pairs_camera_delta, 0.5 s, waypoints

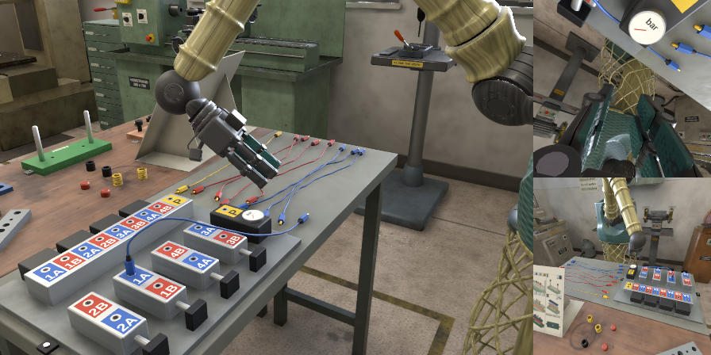R -3 -15 927, 74 65 17, 16 -41 90, 32. Camera 548, -1 -91 -42

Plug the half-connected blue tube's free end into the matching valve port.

position x=+42 y=+0 z=+41 rotation rx=+0.8 ry=-28.2 rz=-20.6
